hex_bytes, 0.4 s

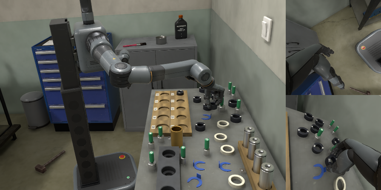R 300 623 1183, 0 100 -1, 81 0 59, 35, tips 17 20 123, 26 71 125, 6 71 125, -13 41 58. L -217 767 1884, -63 78 -7, -74 -62 -24, 96, tips 17 13 122, 29 -106 123, 6 -107 125, -18 -107 121. Base. Camera 1543, -3 42 91, 100 8 0

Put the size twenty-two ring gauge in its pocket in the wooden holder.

C9E76C7897F8802632CA6800800800800800800800800800800800800800800800800800800000800800800800800800800800800800800800800800800
